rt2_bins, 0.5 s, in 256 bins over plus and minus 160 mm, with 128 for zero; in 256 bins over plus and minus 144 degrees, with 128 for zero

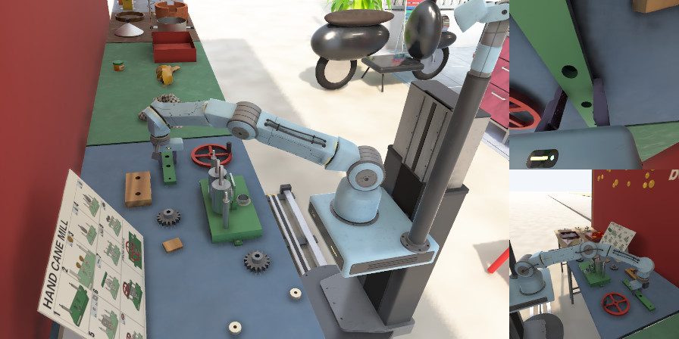R 682 -344 817, 0 -1 -100, 100 0 0, 39. Base. Camera 689 934 1650, -23 -79 -57, -97 24 5

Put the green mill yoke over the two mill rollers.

0 113 153 182 128 128 145 156 128 128 128
